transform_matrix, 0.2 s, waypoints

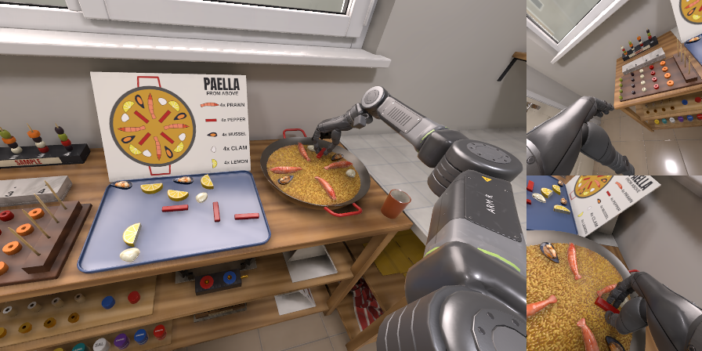R 489 -645 72, 0 1 -100, 94 34 1, 10, tips 15 33 124, 24 58 125, 6 57 125, -10 43 56, -22 41 51. L 443 398 241, 0 0 -100, -100 0 0, 96, tips 15 12 123, 21 -106 124, 4 -106 125, -13 -107 122, -28 -104 102. Base. Head -39 34. Camera 138 -57 483, 56 -52 -65, -62 -78 9
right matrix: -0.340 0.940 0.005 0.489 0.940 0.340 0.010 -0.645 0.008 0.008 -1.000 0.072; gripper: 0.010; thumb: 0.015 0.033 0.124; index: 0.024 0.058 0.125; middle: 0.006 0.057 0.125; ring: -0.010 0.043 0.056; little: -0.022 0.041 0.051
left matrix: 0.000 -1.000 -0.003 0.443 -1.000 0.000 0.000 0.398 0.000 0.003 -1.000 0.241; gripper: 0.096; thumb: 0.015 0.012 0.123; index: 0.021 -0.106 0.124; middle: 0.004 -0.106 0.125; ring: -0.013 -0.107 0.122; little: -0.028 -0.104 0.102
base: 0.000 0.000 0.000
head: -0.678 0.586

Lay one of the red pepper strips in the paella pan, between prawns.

right matrix: -0.343 0.939 0.004 0.489 0.939 0.343 0.002 -0.653 0.000 0.005 -1.000 0.071; gripper: 0.000; thumb: 0.015 0.045 0.120; index: 0.022 0.052 0.123; middle: 0.005 0.051 0.122; ring: -0.010 0.042 0.056; little: -0.021 0.041 0.051
left matrix: 0.000 -1.000 -0.002 0.443 -1.000 0.000 -0.001 0.398 0.001 0.002 -1.000 0.241
base: 0.000 0.001 0.001
head: -0.675 0.586
